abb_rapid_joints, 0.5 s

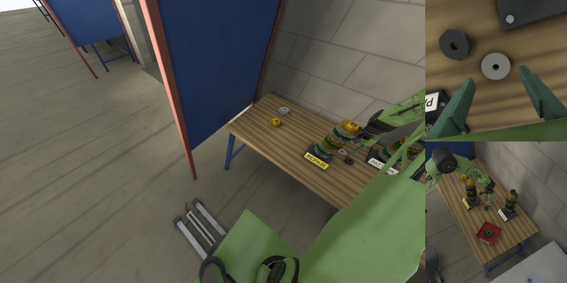R joints 4 53 92 0 34 0, 938 -57 54, 0 0 -100, 7 100 0, 71. Torso joints 629. Base. Camera -5 244 801, 44 40 -81, 67 -74 0
MoveAbsJ [3.7,53.0,92.3,-0.1,34.4,0.1], vmax, fine, tool0;
g_MoveTo 71.0;
Set_torso [629.2];
Set_base [0.0,0.0,0.0];

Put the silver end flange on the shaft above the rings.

MoveAbsJ [3.7,53.6,92.1,0.1,34.4,0.0], vmax, fine, tool0;
Set_base [0.0,-0.2,0.0];
